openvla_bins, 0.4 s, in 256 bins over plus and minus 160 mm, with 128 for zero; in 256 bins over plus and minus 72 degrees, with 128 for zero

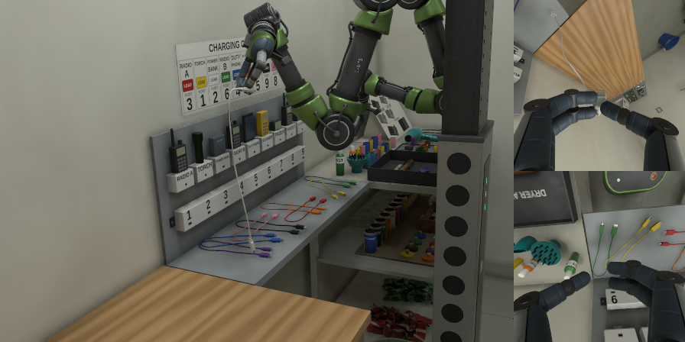R 373 -141 2054, -15 92 37, -48 26 -84, 21, tips 0 -20 130, 12 18 131, -12 18 131. L -23 -190 1245, -28 93 -26, 36 -15 -92, 4, tips 0 10 127, 12 -11 131, -12 -11 131. Base. Camera 646, -6 -96 -27

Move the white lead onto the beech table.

128 128 128 128 128 128 43 128 128 128 128 128 128 128 128 128 129 197 80 143 110 126 0 128 128 128 128 128 128 128 128 128 128 128 128
